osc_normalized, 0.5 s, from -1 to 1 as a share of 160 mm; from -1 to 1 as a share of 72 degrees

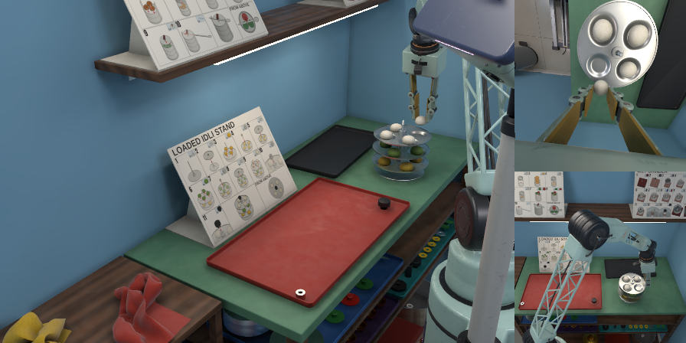R 423 -656 1011, 1 -21 -98, 100 -6 2, 36. Camera -175 1226 1715, 51 -74 -43, -83 -56 -2

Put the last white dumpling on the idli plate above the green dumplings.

[-0.052, 0.279, -0.034, -0.003, -0.002, -0.021, 0.61]
